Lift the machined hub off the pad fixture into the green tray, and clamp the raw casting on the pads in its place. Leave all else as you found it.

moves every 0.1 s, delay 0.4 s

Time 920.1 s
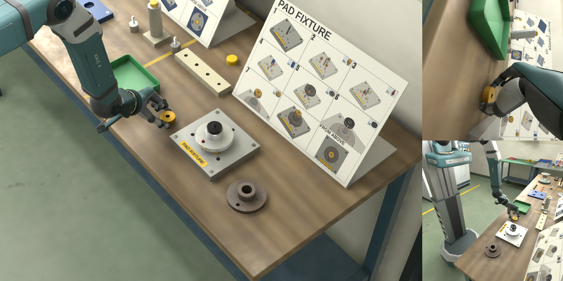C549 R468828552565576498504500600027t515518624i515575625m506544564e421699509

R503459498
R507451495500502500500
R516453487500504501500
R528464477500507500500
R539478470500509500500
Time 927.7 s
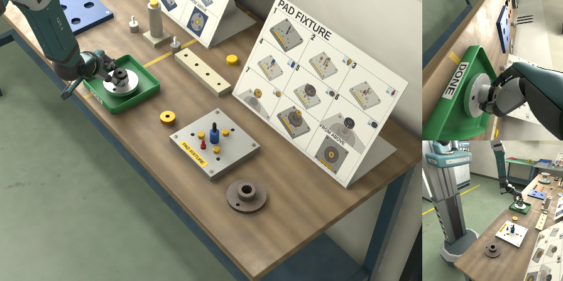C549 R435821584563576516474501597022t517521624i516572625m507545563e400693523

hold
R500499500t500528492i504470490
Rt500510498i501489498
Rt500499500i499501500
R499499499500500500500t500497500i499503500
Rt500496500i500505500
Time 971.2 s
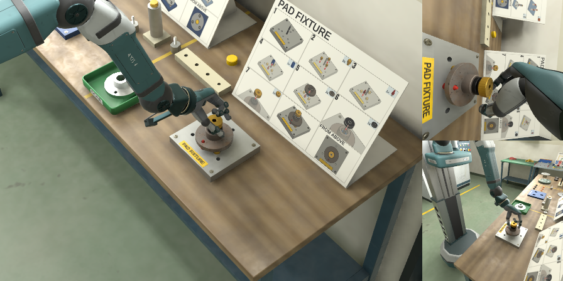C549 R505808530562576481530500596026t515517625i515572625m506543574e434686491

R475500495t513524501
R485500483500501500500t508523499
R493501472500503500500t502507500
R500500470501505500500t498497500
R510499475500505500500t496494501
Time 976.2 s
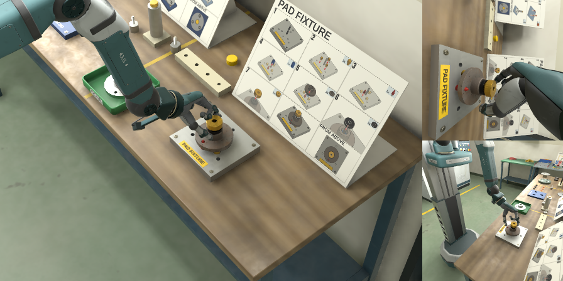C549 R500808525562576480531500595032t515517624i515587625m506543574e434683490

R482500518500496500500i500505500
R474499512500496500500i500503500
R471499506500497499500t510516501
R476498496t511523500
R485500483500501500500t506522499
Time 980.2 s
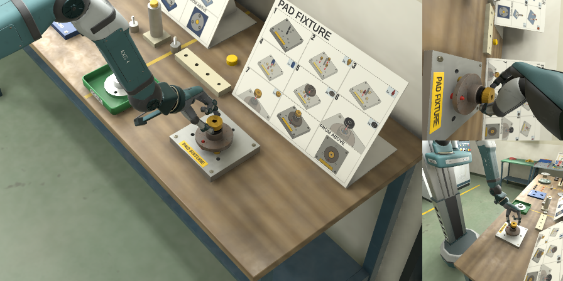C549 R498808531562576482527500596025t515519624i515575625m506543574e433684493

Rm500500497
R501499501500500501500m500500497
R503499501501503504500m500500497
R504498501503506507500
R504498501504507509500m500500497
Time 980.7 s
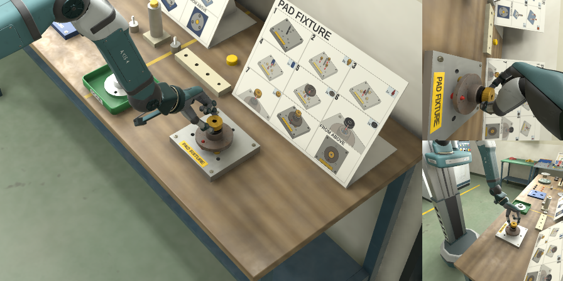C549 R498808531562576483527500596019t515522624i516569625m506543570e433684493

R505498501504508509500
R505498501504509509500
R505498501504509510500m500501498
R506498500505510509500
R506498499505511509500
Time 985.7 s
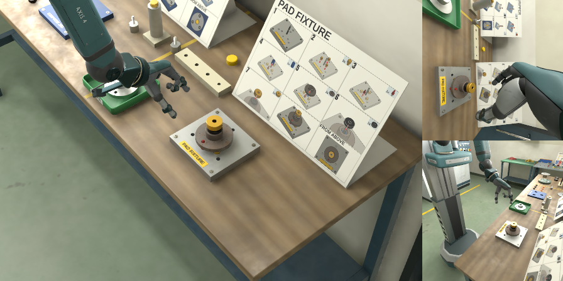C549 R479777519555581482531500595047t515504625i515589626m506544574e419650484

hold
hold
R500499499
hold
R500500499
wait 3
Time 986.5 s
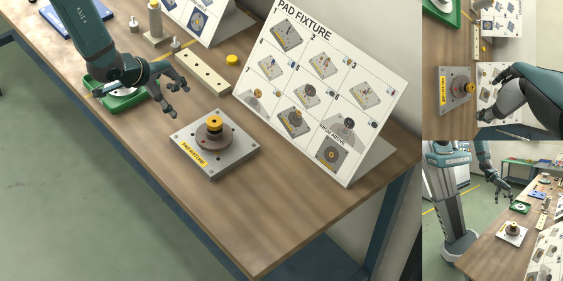C549 R479778519556581482531500595047t515504625i515589626m506544574e419650484

hold
hold
hold
hold
hold
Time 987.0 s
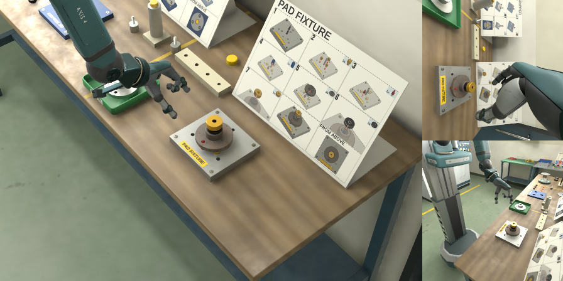C549 R479778519556581481532500595047t515504625i515589626m506544574e419650484

hold
hold
hold
hold
hold
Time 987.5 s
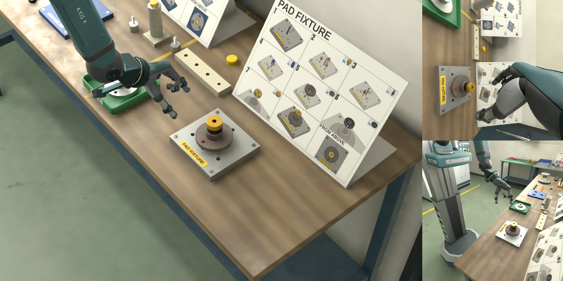C549 R479778519556581481532500595047t515504625i515589626m506544574e419650484

done
